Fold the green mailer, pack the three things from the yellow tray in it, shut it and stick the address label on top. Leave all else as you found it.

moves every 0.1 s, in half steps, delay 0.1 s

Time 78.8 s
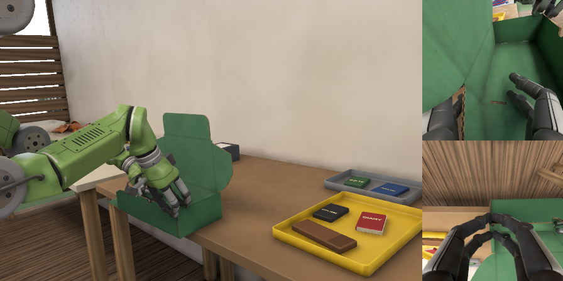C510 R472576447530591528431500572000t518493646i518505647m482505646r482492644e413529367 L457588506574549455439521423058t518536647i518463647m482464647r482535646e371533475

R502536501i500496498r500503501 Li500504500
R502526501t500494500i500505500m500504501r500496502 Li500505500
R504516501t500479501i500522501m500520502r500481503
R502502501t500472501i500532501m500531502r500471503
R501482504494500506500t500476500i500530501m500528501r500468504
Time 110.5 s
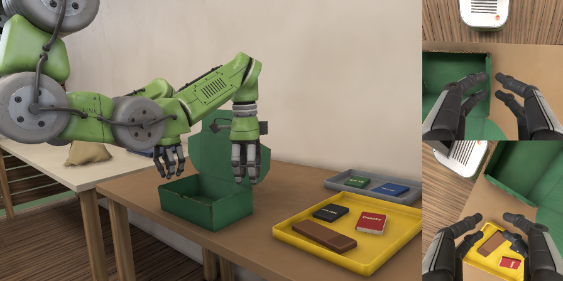C510 R517559448500600500524500597032t518477647i518524647m482524646r482476647e460514399 L462570505503600498433504574011t518511646i518484647m482484647r482512646e395522468

R475512526500448500500t500508497i500488496m500489497r500512496 L481502475515500486500t500496500i500505500m500505500r500496500
R475512526502446501500t500502500i500498500m500499500r500502500e499522510 L481502475515500486500t500496500i500505500m500505500r500496500e471512480
R477512526502446501500t500501500i500498500m500499500r500502500 L481500475515500486500t500496500i500505500m500505500r500496500
R479512527500448500500t500511496i500485494m500485494r500515494 L480502477517500485500i500505500m500505500r500496500
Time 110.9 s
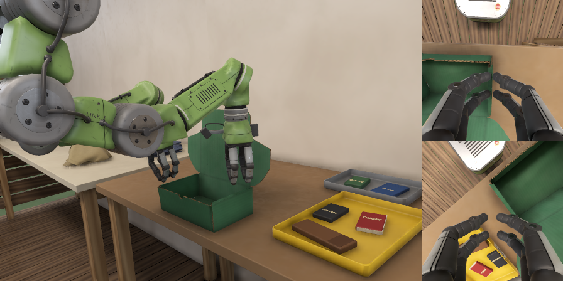C510 R512561454500600500485500599015t518484646i518515646m482516645r482485646e459518401 L459571500512599508433502575000t518506646i518490647m482490647r482508646e385526462

R479518527500448500500t500501501i500500501m500500501r500500501 L480502477517500485500i500505500m500505500
R477524526500448500500t500503499i500495498m500496499r500505498 L482502478515500486500t500496498i500507497m500506497r500494498
R476530524500448500500t500495503i500507504m500506504r500492504 L481502475515500486500t500493497i500510495m500510496r500491496
R478532522502450501500i500505502r500495502 L483502476512500487500t500495498i500506497m500505497r500494497
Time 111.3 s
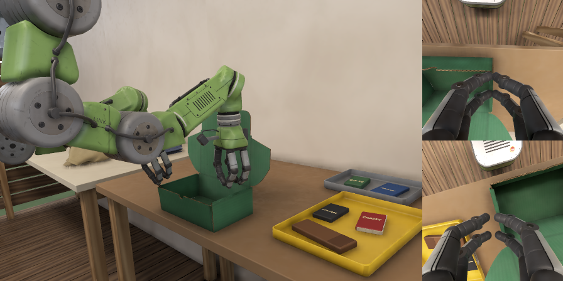C510 R508566460500600499449500586005t518489645i518510644m482511644r482490644e459522403 L455571496523595520434500575000t518505647i518493647m482493647r482506647e373529456

R485522514502468501500 L488502486509500492500m500505498r500495498
L495500494
Lm500505498
Lt500497499i500505498
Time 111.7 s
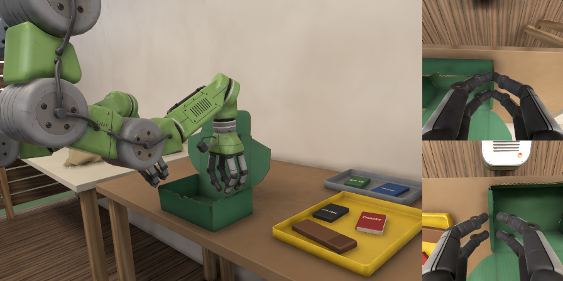C510 R506569462500600500434500575013t518486647i518515647m482514647r482485646e458525404 L454571494528593525433500575000t518505647i518493647m482493647r482505647e365530454

hold
Lt500497498m500504498r500496498
L496498499
L495496496
R499498497 L495496496
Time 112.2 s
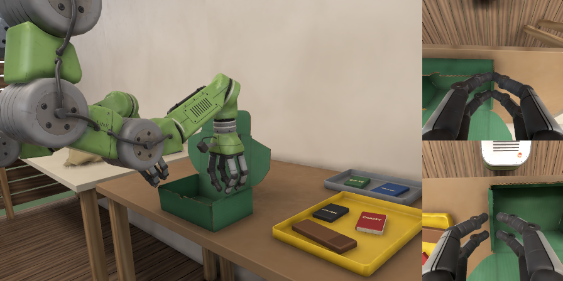C510 R506570462500600500434500575013t518486647i518515647m482514647r482485646e458525404 L454571494527593525433500575000t518505646i518493647m482493646r482505646e365530454

hold
Li500504498
hold
Rt500504500i500497500m500497500r500503500
R498504499500498500500t500506500i500495500m500494500r500505500 Lt500497499
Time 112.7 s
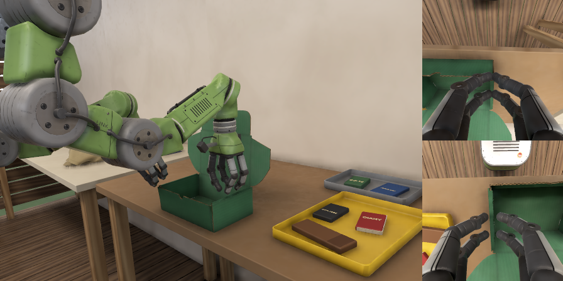C510 R506569462500600500434500575013t518486647i518515647m482514647r482485647e458525404 L453571493527593525433500575000t518505646i518492647m482493646r482505646e365530453

R499510497t500506500i500495500
R499512497t500506500i500495500m500494500r500505500 Lm500504498
R500510500t500505500i500495500m500494500r500505500
R500510500i500495500r500505500 Lt500498498
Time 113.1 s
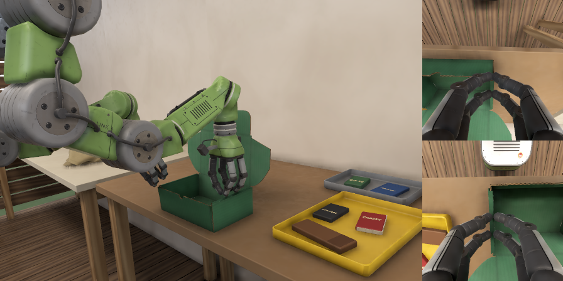C510 R506572462500600500433500574000t518494647i518509647m482508647r482491647e458526404 L453571493527593525433500575000t518505646i518492647m482493646r482505646e365530453

R499510497t500504498i500496498m500495498r500504498 Lr500497498
R499512497t500513494i500483492m500482491r500517492
R499514497t500507497i500490496m500489495r500510496
R498516499t500507497m500491496 Lt500497499
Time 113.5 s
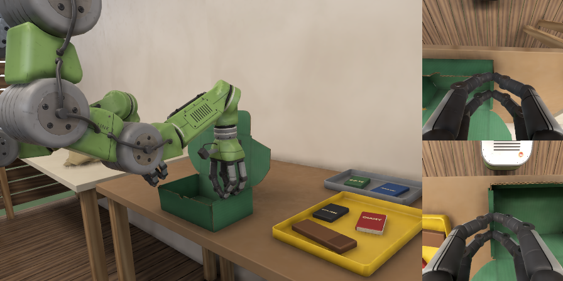C510 R506574462500600500433500574000t519496646i518507647m482505647r482494646e458527404 L453571493527593525433500575000t518506646i518493646m482493646r482506646e365530453

R496522499
R497530497i500490496
R499534497
R497536497m500489495
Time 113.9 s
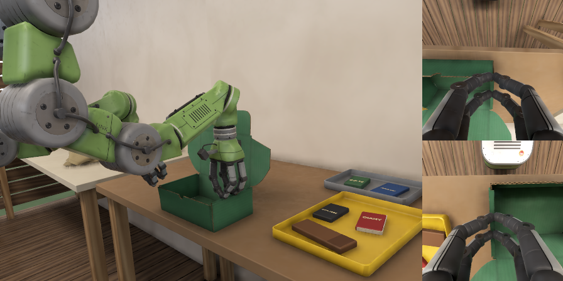C510 R506574462501600501433500574000t519497645i518508647m482506647r482495646e458527404 L452570493528593525433500575000t518506646i518493646m482493646r482506646e365530454

Rt500506498i500488495m500488495r500509496 L503502503500500500500
Rt500507497i500486494m500486494r500510495 Lm500503498
Rt500508497i500485493m500485493r500512495 Li500503498
Rt500509496i500484492m500484492r500513494
Rt500510496i500483492m500483492r500514493 Lt500498499
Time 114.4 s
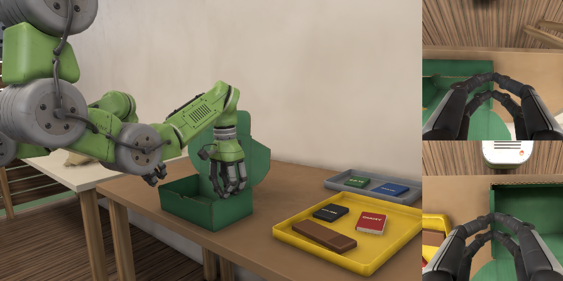C510 R506574462501600501433500574000t519497645i518508647m482506647r482495646e458527404 L452571493528593525433500575000t518505646i518492646m482493646r482506646e365530453

Rt500511495i500482491m500481491r500516492 L504502501
Rt500512495i500481491m500480490r500517492 L504508499500498500500
Ri500479489m500479489r500518491 L503516499
Rt500513494i500478489m500477488r500519490 L504520501500498500500
Rt500514493i500477488m500476487r500520489 L507518504
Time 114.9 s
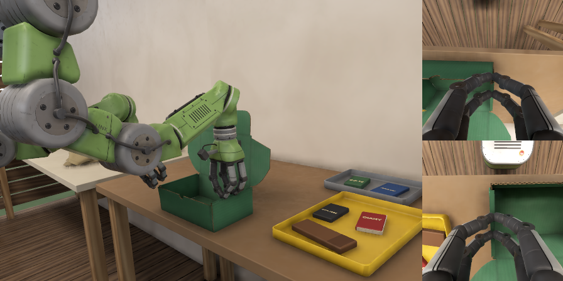C510 R506574462501600501433500574000t519497645i518508647m482506647r482495646e458527404 L452573493528593526433500574000t518505646i518492646m482493646r482506646e364530453

Rt500515492i500476487m500475486r500522488 L510512507
Rt500516492i500475486m500474485r500523487 L513506511
Rt500517492i500474486m500473485r500524487 L515504513
R496534499t500517491i500473484m500472483r500525485 L515504513
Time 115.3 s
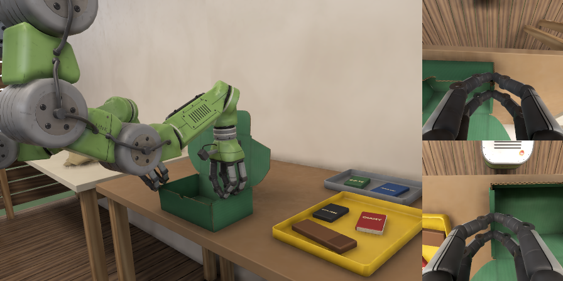C510 R506574462501600501433500574000t519497645i518507646m482506647r482495646e458527404 L454575494528593526432500574000t518505646i518492646m482493646r482506646e365531454

Rt500518490i500472483m500471482r500526484 L510508507
Rt500519490i500471483m500469482r500527484 L507514504
Rt500520489i500470482m500468481r500528483 L503518503
Ri500469481m500467480r500529482 L503522503
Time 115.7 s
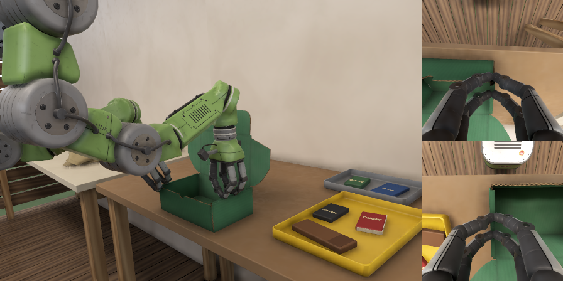C510 R506574462501600501433500574000t519498645i518507646m482506647r482495646e458527404 L455576495528592526432500574000t518506646i518493646m482492646r482505645e367532454

Rt500521488i500468480m500466479r500530481 L502528501m500504499
Rt500522487i500467478m500465477r500531479 L502532501
Rt500523487i500466478m500465476r500532479 L502532501
Rt500524486i500465477m500464475r500533478
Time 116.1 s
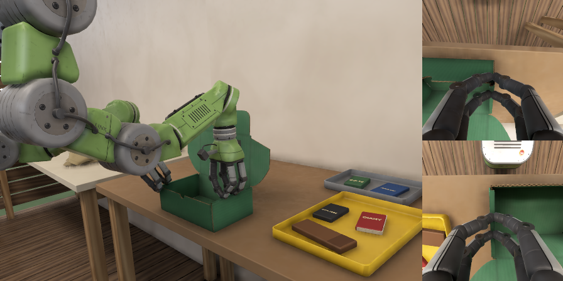C510 R506574462501600501433500574000t519498645i518507646m482506647r482495646e458527404 L455576495530592527432500573000t518506646i518493645m482492645r482505643e366532454

Rt500524485i500464475m500463474r500534476
Rt500525484i500463474m500462472r500535475
Rt500526484i500462474m500461472r500536475
Rt500526483i500461472m500460470r500537473
Ri500462472
R496526499t500513492i500475484m500474483r500523485
R496516499t500486500i500506498m500505497r500493498
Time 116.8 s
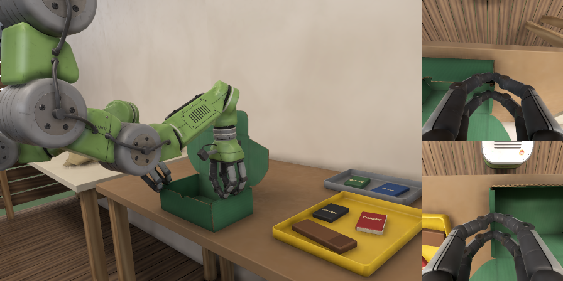C510 R506574462501600501433500574000t519498645i518507646m482506647r482495646e458527404 L455576495530591527432500573000t518506646i518493646m482492645r482505643e366532454

R498506499t500470502i500528501m500529500r500470501
R499494497i500531502m500533502r500466502
R503474499t500477502m500526502r500469503
R504462499t500489500r500488500
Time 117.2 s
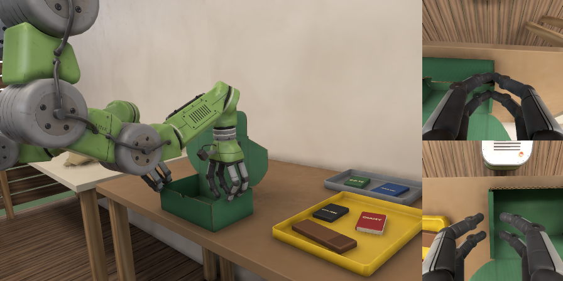C510 R505574462500600500433500574038t519473647i518527647m482526647r482473646e458527404 L455576495530591527432500573000t518506646i518493646m482492645r482505643e365532454

R513460493r500498500
R519468485
R516482488
Rr500501500
